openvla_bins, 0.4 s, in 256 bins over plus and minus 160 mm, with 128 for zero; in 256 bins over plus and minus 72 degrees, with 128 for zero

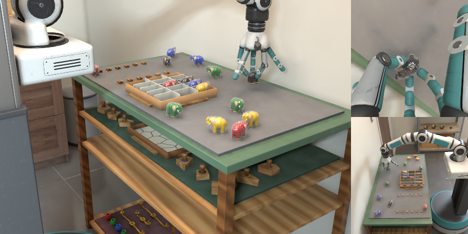R 276 -157 1553, 0 92 38, -51 -33 80, 31, tips 0 -23 147, 108 -36 134, 13 19 147, -14 19 147, -105 -34 136. Base. Camera 522, 0 -92 -38

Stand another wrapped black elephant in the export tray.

128 108 119 128 128 128 25 128 128 128 128 128 128 128 128 128 128 128 128 128 128 128 128 128 128
